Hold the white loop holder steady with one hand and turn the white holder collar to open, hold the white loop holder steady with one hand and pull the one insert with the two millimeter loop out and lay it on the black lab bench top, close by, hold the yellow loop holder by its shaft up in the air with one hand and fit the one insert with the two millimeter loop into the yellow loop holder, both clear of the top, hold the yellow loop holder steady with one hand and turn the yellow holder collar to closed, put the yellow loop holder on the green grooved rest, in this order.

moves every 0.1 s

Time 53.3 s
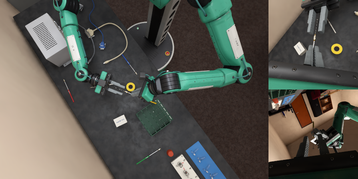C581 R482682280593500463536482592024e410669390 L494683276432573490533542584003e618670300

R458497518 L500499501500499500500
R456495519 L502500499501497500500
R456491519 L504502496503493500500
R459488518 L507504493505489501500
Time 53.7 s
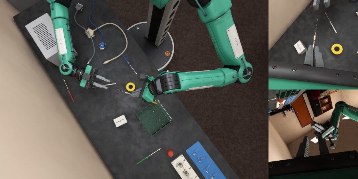C581 R463680287593499463536482592024e400667399 L495683274433573488529540587003e618670300

R469489514 L509506490507486501500
R480492510 L509509488507484501500
R491495505 L509511488507484501500
L509513489507484501500
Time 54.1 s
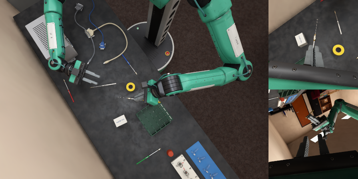C581 R453677291593500463536483592024e395664404 L499687269435574481508531595003e620672303

L509514489507484501500
L510516488507484501500
L509519488507484501500
L509521489508483501500
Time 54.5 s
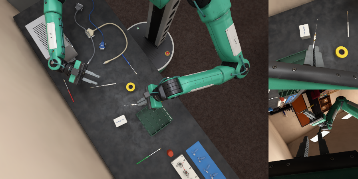C581 R453677291593499464536483592024e396664404 L503695263439575475484519597003e620677308

L509523488508483501500e493519513
L510526488507483501500e492520514
L510528489507484500500
L509528489507485500500
